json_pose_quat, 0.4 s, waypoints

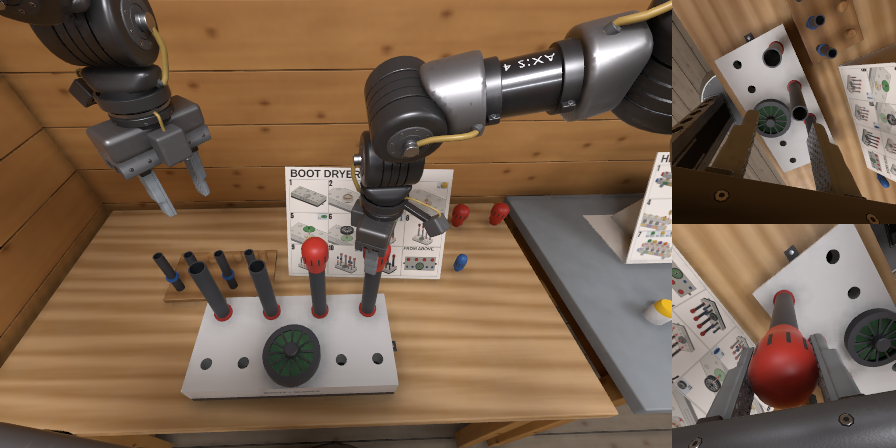R 456 -14 274, 0 -1 -100, -97 24 -1, 46. L 408 268 424, 1 1 -100, 87 -49 0, 44. Base. Camera 127 11 697, 68 10 -72, 14 -99 0
{"right": {"position": [0.456, -0.014, 0.274], "rotation": [0.001, 0.616, -0.788, 0.005], "gripper": 0.046}, "left": {"position": [0.408, 0.268, 0.424], "rotation": [0.002, -0.863, -0.505, -0.005], "gripper": 0.044}, "base": [0.000, 0.000, 0.000]}

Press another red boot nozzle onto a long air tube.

{"right": {"position": [0.456, -0.014, 0.280], "rotation": [0.000, 0.619, -0.786, 0.000], "gripper": 0.036}, "left": {"position": [0.410, 0.268, 0.424], "rotation": [-0.002, -0.862, -0.506, 0.002]}}
